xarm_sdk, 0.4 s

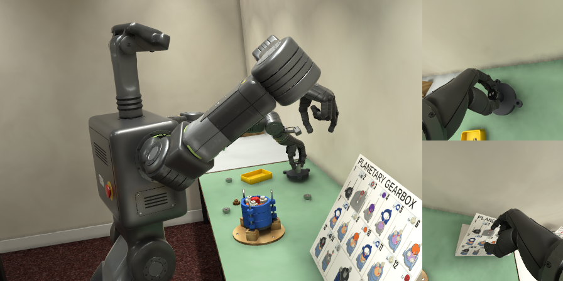R 416 -240 353, 0 0 -100, 70 -71 0, 21, tips 15 22 124, 15 72 126, 6 44 74, -10 40 66, -22 39 59. L 714 293 58, 0 0 -100, -97 -26 0, 20, tips 15 -28 124, 25 -62 126, 6 -63 125, -10 -42 56, -22 -41 51. Base. Camera -279 -1111 628, 40 88 -24, 89 -44 -12
right.set_servo_cartesian([415.7, -239.8, 352.7, 179.9, 0.0, 44.5])
right.set_gripper_position(190)
right.move_thumb(14.9, 21.6, 124.5)
right.move_index(15.3, 72.4, 125.6)
right.move_middle(5.9, 43.7, 73.7)
right.move_ring(-9.8, 40.2, 65.7)
right.move_little(-21.7, 39.4, 59.3)
left.set_servo_cartesian([714.0, 293.3, 58.0, -179.9, -0.1, -74.8])
left.set_gripper_position(175)
left.move_thumb(15.1, -27.5, 124.2)
left.move_index(24.8, -62.1, 125.6)
left.move_middle(6.5, -62.6, 125.1)
left.move_ring(-9.9, -42.2, 56.0)
left.move_little(-21.7, -41.4, 51.2)
base.move(0.0, 0.0, 0.0)

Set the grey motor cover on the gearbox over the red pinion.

right.set_servo_cartesian([415.7, -240.1, 352.6, 179.9, -0.1, 44.5])
right.move_thumb(15.0, 21.4, 124.5)
right.move_index(15.1, 71.4, 125.6)
right.move_middle(5.8, 43.9, 74.0)
right.move_ring(-9.9, 40.1, 65.7)
right.move_little(-21.4, 38.7, 58.6)
left.set_servo_cartesian([676.7, 262.7, 73.9, -179.9, 0.0, -76.2])
left.set_gripper_position(43)
left.move_thumb(17.9, -49.2, 117.2)
left.move_index(22.5, -50.4, 121.8)
left.move_middle(5.9, -52.7, 121.2)
left.move_ring(-10.0, -42.4, 55.6)
left.move_little(-21.3, -41.5, 52.0)
base.move(0.0, 0.1, 0.0)
